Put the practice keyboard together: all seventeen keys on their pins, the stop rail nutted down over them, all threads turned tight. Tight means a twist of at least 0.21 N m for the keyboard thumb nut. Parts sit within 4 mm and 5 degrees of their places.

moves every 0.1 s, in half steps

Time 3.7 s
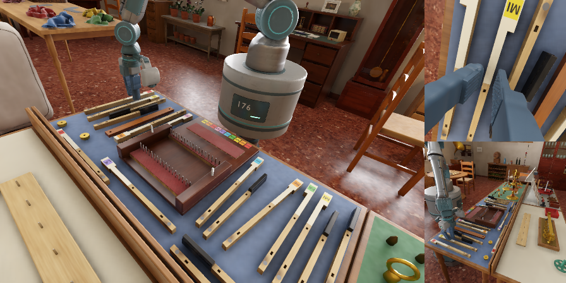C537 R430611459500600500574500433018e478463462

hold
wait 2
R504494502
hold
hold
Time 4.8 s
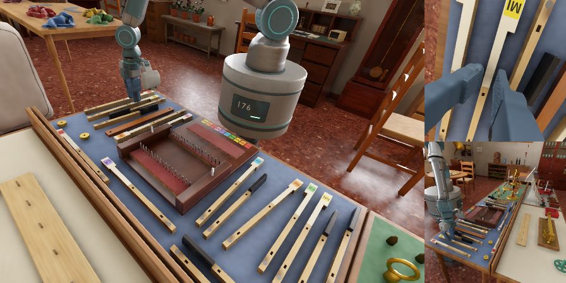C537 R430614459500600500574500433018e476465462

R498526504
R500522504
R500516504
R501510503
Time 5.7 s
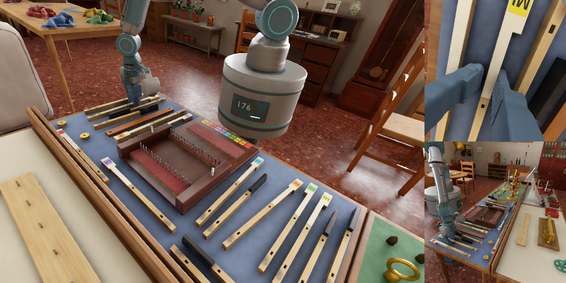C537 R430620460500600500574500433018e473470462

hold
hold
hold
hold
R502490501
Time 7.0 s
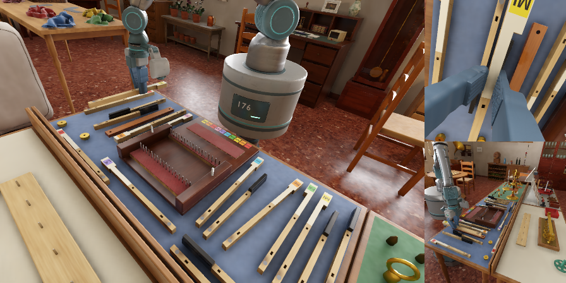C537 R443598447500600500574500433012e490450455

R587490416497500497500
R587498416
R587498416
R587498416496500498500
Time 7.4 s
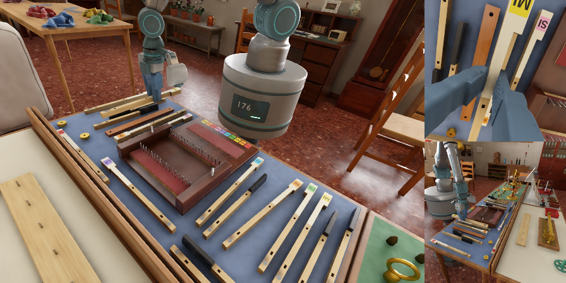C537 R460597431501600500574499433012e497445444

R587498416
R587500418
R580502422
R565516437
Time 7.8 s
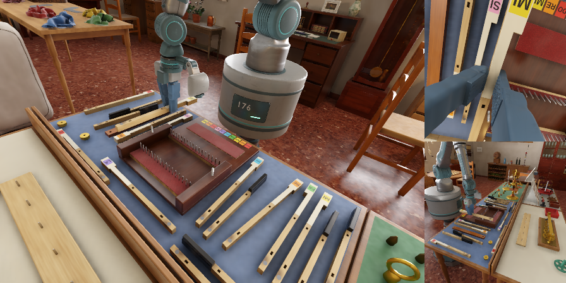C537 R477597415501600499574499433012e505443433

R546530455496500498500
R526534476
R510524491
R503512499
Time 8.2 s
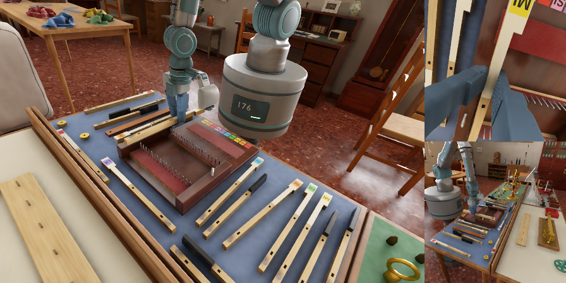C537 R483602408502600498574497433012e504447426

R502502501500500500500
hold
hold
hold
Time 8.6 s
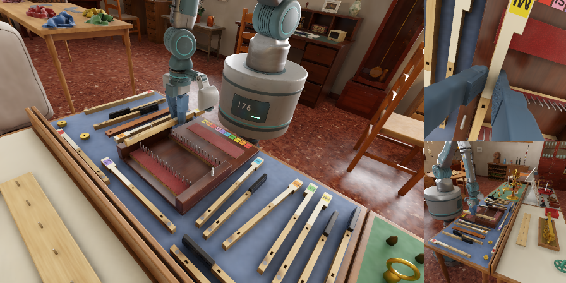C537 R483603408502600498574497433012e504447426

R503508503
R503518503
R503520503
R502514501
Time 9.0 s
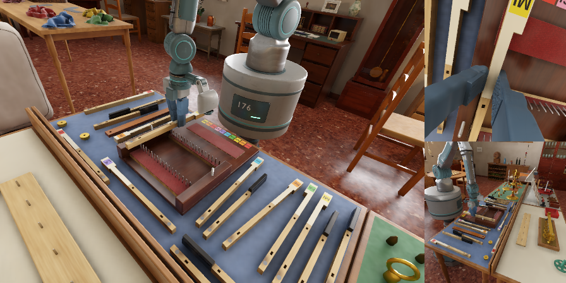C537 R483607409502600498574497433012e502450424

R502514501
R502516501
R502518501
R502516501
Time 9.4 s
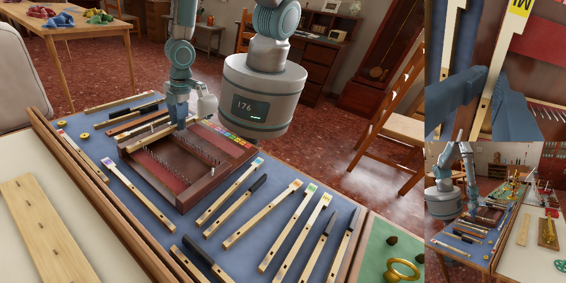C537 R483611409502600498574497433012e499453423

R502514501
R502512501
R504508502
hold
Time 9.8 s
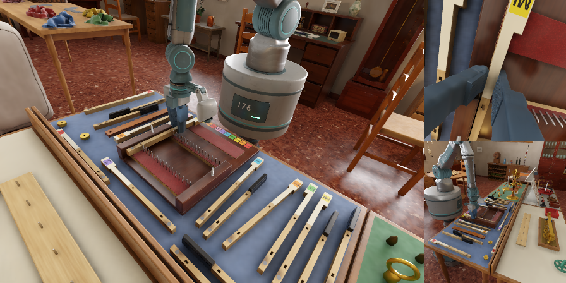C537 R483613409502600498574497433012e497455421

hold
hold
R502498501500500500510
R502498501500500500506
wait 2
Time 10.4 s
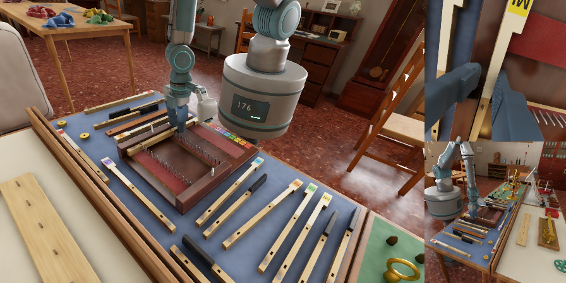C537 R483613409502600498574497433020e497455421

hold
hold
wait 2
R503488499
R505476498
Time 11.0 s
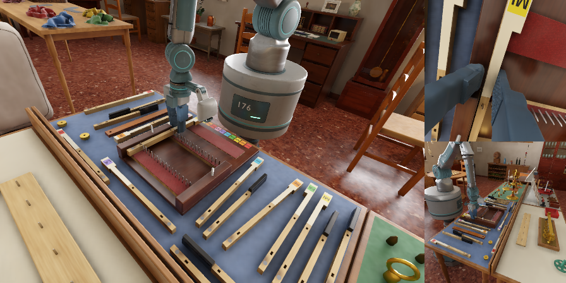C537 R483612408502600498574497433018e498455422

R505458498
R504446502500500500497
R495452507
R486470516
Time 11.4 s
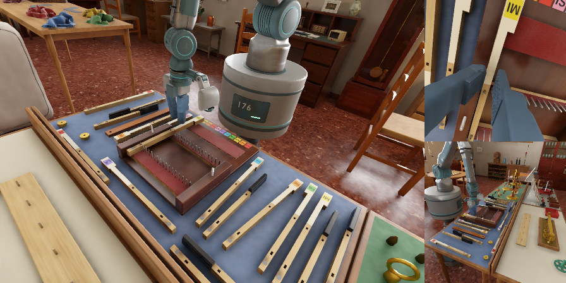C537 R483603409502600498574497433015e503448426

R466488533500502500500
R447496551
R431498566502502501500
R423498575501504503500
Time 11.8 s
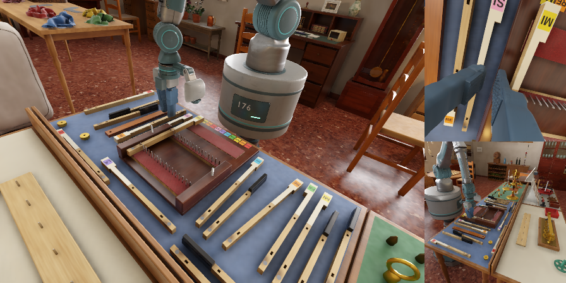C537 R471602419502600498573497432015e499448433

R420498578503504503500
R419498580503504503500
R420504578
R420512576502504501500
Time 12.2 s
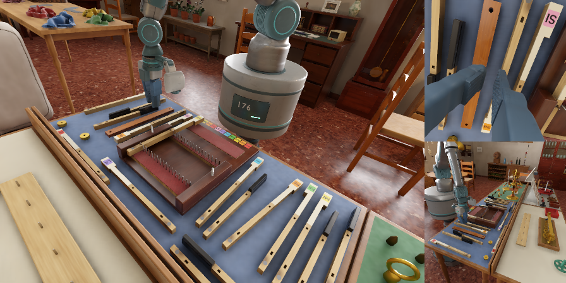C537 R455603435501600499572498430015e491450445

R428528569504504502500
R440540557
R462538536
R480524520
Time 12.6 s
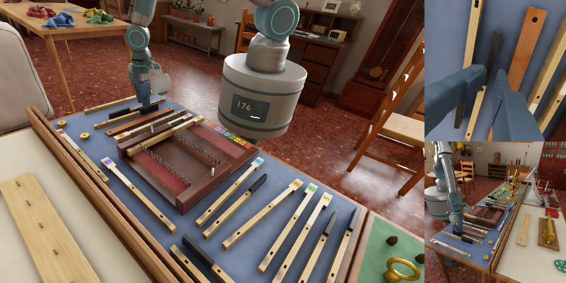C537 R444610444501600500570499429015e482458452

R495508507
hold
R502498501
hold
hold
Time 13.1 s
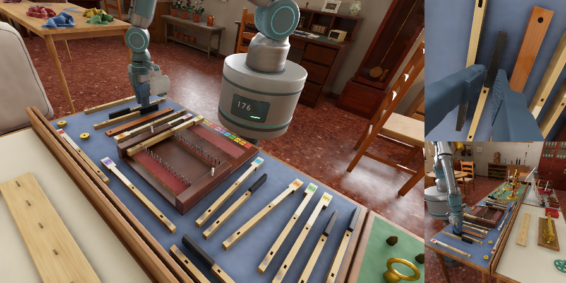C537 R443611445500600500571500429015e481460452

R504506500495502496500
R504514500489502491500
R504520500484500486500
R503518499486500487500
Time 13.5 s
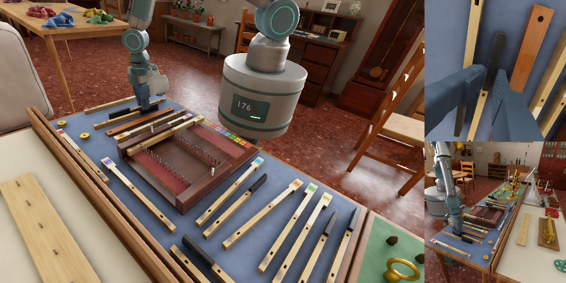C537 R443614445506600494570492429015e479463454

R503518499491500491500
R503516499
R501508503
R498502504
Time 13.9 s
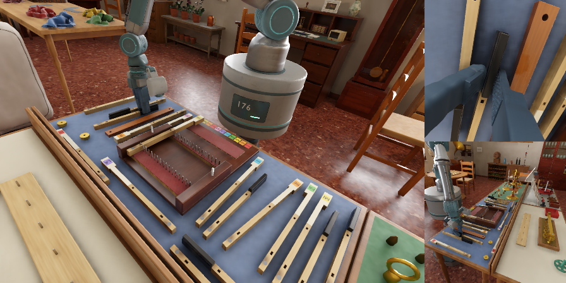C537 R443618445510599490569486429015e476466456

R498498505
hold
R502502501
R503508499501500503500
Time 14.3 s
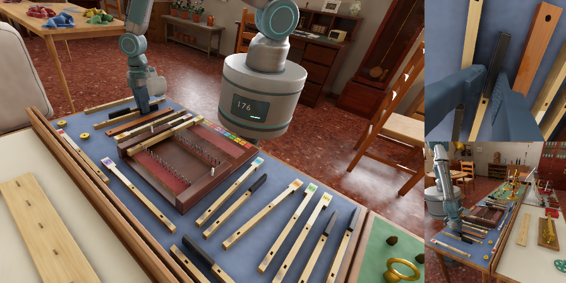C537 R443618445510599490569486429015e475467456

R501512503512500512500
R500510504520500520500
R500504500517500516500
hold
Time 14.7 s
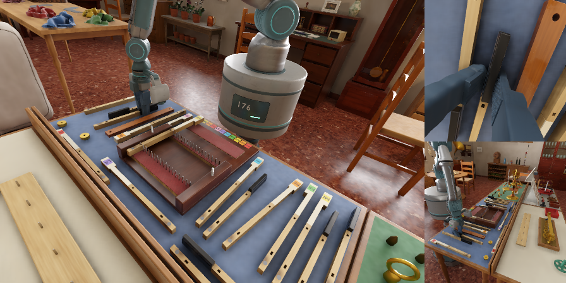C537 R443620446501600499570498429015e476466452

hold
hold
R501498503499500502485
hold
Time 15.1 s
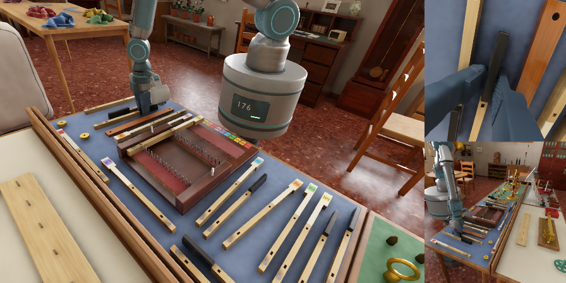C537 R443620446500600500570500429015e476466451

hold
R502500501
hold
hold
R502490501
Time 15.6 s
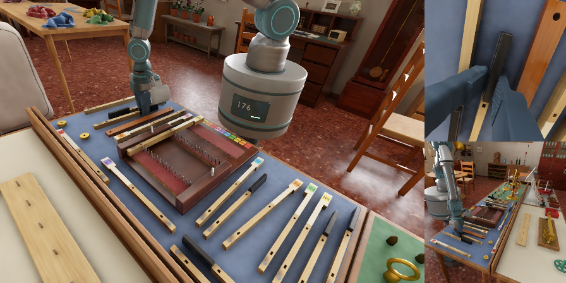C537 R443620446500600500570500429011e476466451

R503478499
R506452496
R513428490498500499500
R530412476498498499500
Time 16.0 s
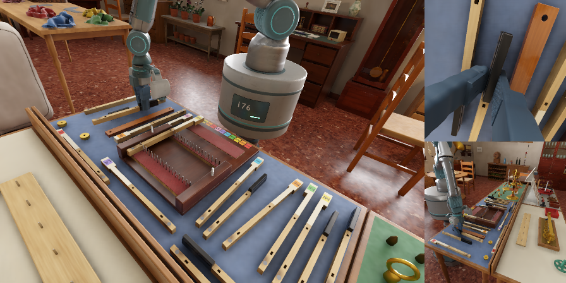C537 R443612445499600500570500429011e481460452

R548412460
R565428441
R576448431499496497500
R583472425
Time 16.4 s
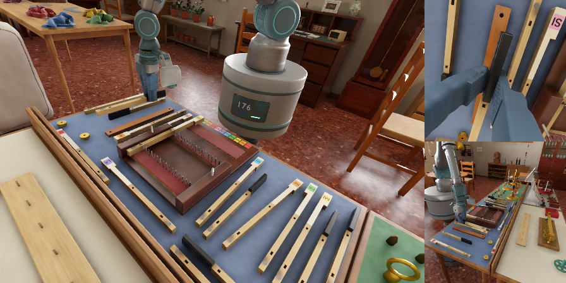C537 R455598434500600500571500430011e494447446

R585488422497496497500
R586498420
R588500421496496498500
R584502424496496498500
